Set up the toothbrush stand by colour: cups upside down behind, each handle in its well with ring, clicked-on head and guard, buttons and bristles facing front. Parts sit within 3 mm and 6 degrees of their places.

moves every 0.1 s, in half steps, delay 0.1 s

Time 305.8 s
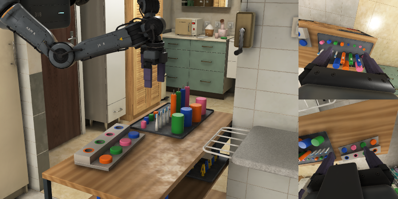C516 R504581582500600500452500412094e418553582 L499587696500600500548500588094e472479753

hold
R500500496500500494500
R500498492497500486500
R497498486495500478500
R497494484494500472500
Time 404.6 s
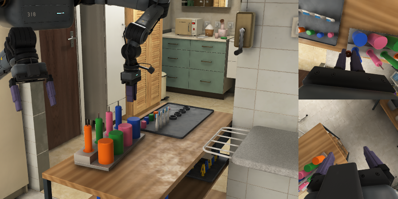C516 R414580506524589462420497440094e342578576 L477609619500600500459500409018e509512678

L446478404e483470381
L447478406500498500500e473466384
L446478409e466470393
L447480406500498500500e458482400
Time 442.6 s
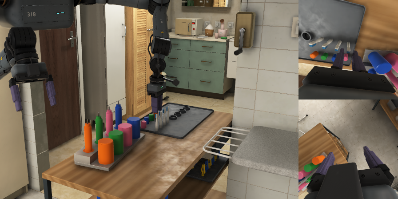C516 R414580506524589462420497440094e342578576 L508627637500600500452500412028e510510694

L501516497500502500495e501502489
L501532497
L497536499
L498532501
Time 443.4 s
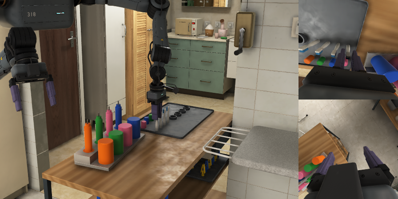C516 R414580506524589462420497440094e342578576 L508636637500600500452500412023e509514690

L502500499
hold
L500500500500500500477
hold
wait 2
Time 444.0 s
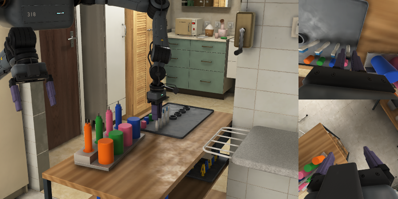C516 R414580506524589462420497440094e342578576 L508636637500600500452500412023e509514690

hold
hold
hold
hold
L500472500
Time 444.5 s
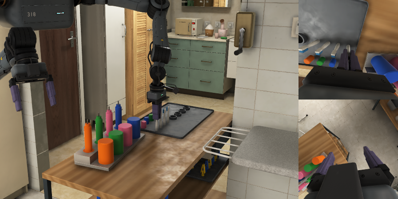C516 R414580506524589462420497440094e342578576 L508636637500600500452500412010e509514690

L499442498
L489420487500498500500
L476414472e506458498
L460422452501498502500
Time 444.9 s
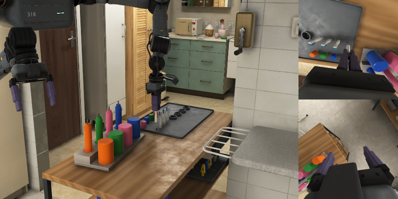C516 R414580506524589463420497440094e342578576 L505620633500600500453500412010e510506693

L448434440501496502500
L438446430
L439454426502498499500
L436462423500496500500e494486415
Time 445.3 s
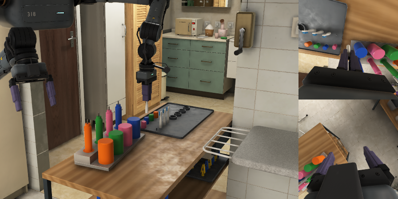C516 R414580506524589462420497440094e342578576 L493607619500600500455500411010e511503681

Re500500500 L433464421500496500500e490486415
L434466423500496500500e484492415
L435468421
L433474421500498500500
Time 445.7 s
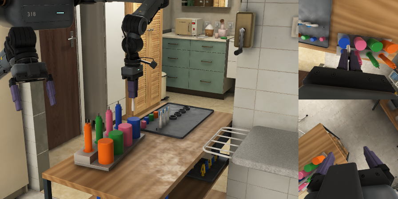C516 R414580506524589462420497440094e342578576 L478600602500600500457500410010e507500662

L433472421500496500500e466492412
Re500500500 L433472421e458470409
L432474420500496500500e454468408
L433476421e445468413
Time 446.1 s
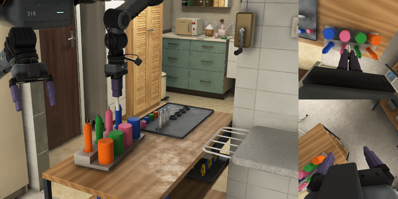C516 R414581506524589463420497440094e342578576 L464594584501600500460500408010e498496641

L433474421499498503500e439470421
Re500502500 L434476419498496501500e436480425
L434478423500496500500e434490432
L444482435e438486443
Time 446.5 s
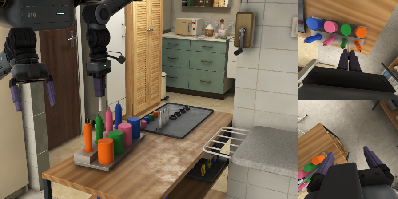C516 R414580506524589462420497440094e342578576 L449588567500600500462500407010e484491625

L459494453500498500500e447486457
L475498470e463488472
L485500480
L495502491
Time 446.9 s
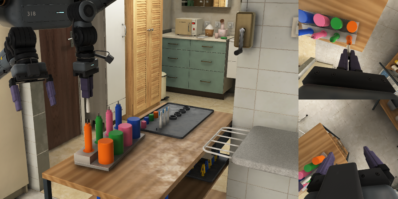C516 R414580506524589462420497440094e342578576 L442588559500600500463500407010e475489618

hold
L500500500
hold
L500502500
L500514500
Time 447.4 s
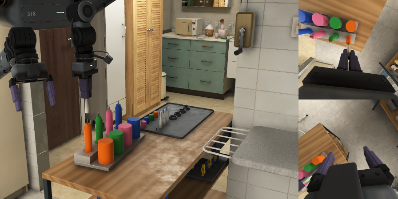C516 R414580506524589462420497440094e342578576 L442588559500600500463500407010e475489618

L500524500
L498528501
L498526501
L500520500
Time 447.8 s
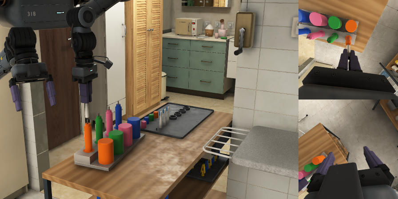C516 R414580506524589462420497440094e342578576 L442593559500600500463500407010e474493617

L502514499
hold
L500502500
hold
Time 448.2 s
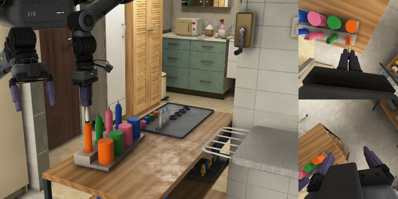C516 R414580506524589462420497440094e342578576 L442595559500600500463500407010e474494617

hold
L500510500
L500520500
L499524503
L501524502
L501526502
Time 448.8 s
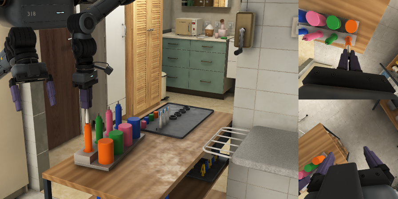C516 R414580506524589462420497440094e342578576 L442597558500600500463500407010e474496616

L499528504
hold
L498524507
L498514507
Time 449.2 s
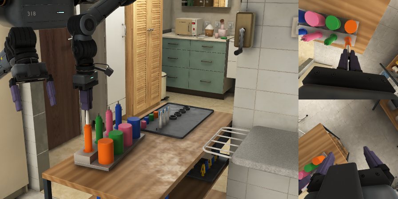C516 R414580506524589462420497440094e342578576 L442598558500600500463500407010e473496616

L498502507
L499492504
L500484500
L500484500
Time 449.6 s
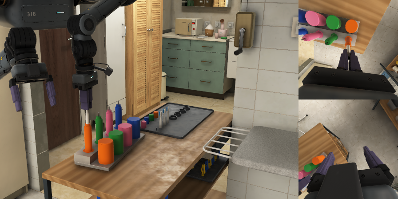C516 R414580506524589463420497440094e342578576 L442597559500600500463500407010e474495617

hold
hold
hold
L499506498
L499512498
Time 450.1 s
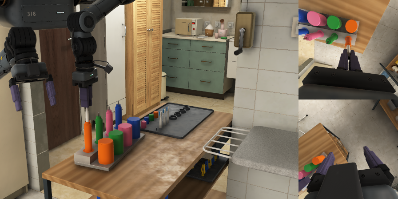C516 R414580506524589462420497440094e342578576 L442596559500600500463500407010e474495617

L500512500
L500508500
L500504500
hold
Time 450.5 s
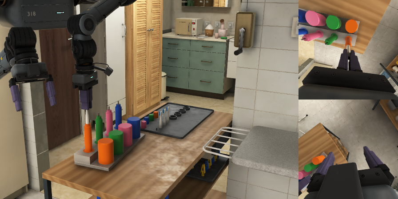C516 R414580506524589462420497440094e342578576 L442598559500600500463500407010e474496616

hold
L500502500500500500513
hold
hold
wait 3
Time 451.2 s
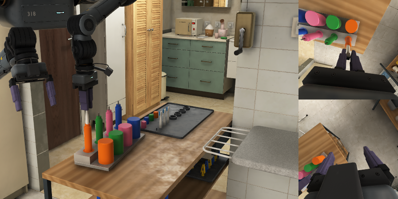C516 R414580506524589462420497440094e342578576 L442599559500600500463500407023e474496616

L500484500
L500458500
L506432504500502500500
L511412513e520436521
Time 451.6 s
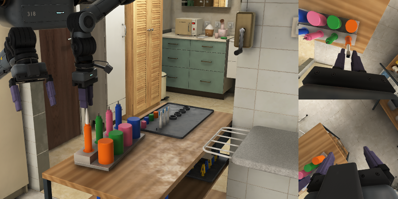C516 R414580506524589462420497440094e342578576 L442592559500600500463500407023e475491618

L524428532500502500500
L545472558
L560510577500502500500
L563528580500504500500
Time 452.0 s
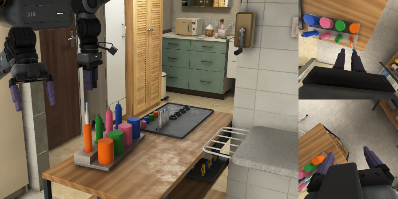C516 R414580506524589462420497440094e342578576 L449581568500600500461500408023e486484628

L561534581
L561538581503502501500
L561538581503502501500e547510569
L561536581500502500500e545508576
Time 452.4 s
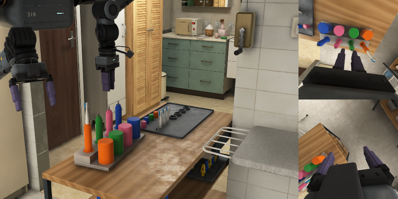C516 R414580506524589463420497440094e342578576 L463589586500600500459500409023e499487644

L561536581500502500500e542510579
L561538581500504500500e535510577
L561536579e532510582
L563534578500502500500
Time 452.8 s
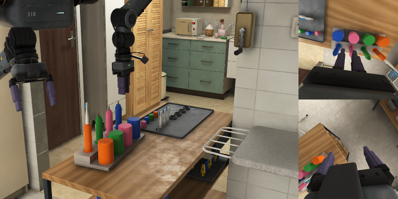C516 R414580506524589463420497440094e342578576 L476597603500600500457500410023e507489661

L563536580e521530588
L561538581500502500500e518538597
L559536581500504500500e513532595
Re499494503 L563534578e504530592
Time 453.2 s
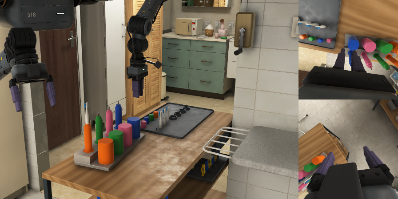C516 R414580506524589463420497440094e342578576 L490605621499600500456500410023e511496682

L563538580e498530587
L561536581500502500500e493526585
L563534578e489524584
L563536580499502498500
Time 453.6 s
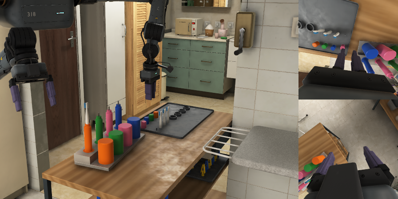C516 R414580506524589463420497440094e342578576 L502612637499600500455500411023e510500697

L561538581
L561536579500504500500
L554534570e485518543
L541532553
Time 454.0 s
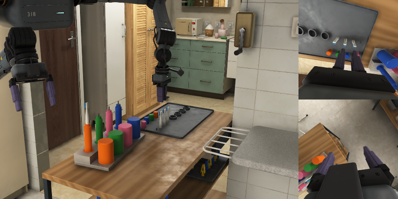C516 R414580506524589463420497440094e342578576 L517621656499600500452500412023e506505713

L526528533
L515520518
L505514509
hold
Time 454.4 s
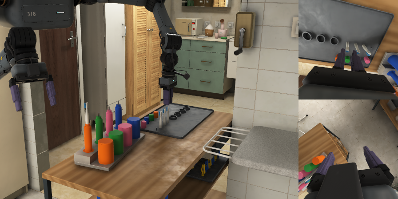C516 R414580506524589462420497440094e342578576 L522626663500600500452500412023e506507715

hold
hold
hold
L499516498
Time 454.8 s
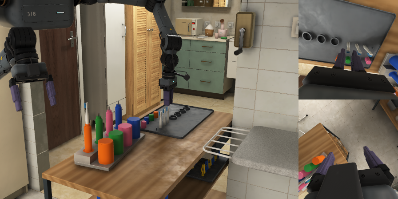C516 R414580506524589462420497440094e342578576 L522627663500600500452500412023e506507715

L501532497
L500538500
L500532500
L500522500
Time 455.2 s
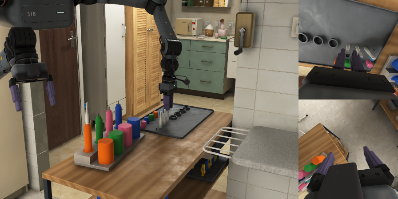C516 R414580506524589462420497440094e342578576 L522634663500600500452500412023e506510711

L499512498
L500506500
L501502502
hold
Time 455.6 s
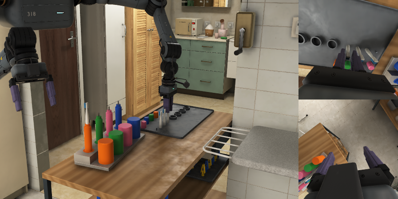C516 R414580506524589462420497440094e342578576 L522636663500600500452500412023e506511710

hold
L500500500500502500477
hold
hold
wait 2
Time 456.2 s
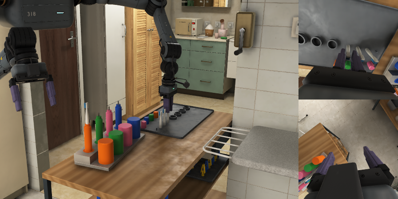C516 R414580506524589462420497440094e342578576 L522636663500600500452500412010e506511710

hold
hold
hold
L500472500
L498444501
